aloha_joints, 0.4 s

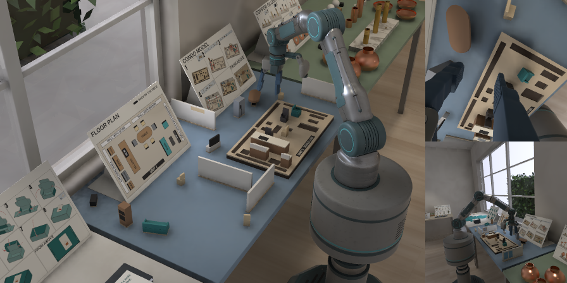R joints 36 38 87 2 58 -137, 518 -341 121, -4 7 -100, -98 -18 3, 61. Torso joints 118. Base. Camera -416 1711 1463, 42 -69 -58, -86 -52 -1
[0.623, 0.671, 1.524, 0.037, 1.017, -2.399, 0.68, 0.118, 0.000, 0.000, 0.000]

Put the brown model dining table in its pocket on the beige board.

[0.623, 1.012, 0.960, 0.078, 1.294, -2.578, 0.68, 0.118, 0.000, 0.000, 0.000]
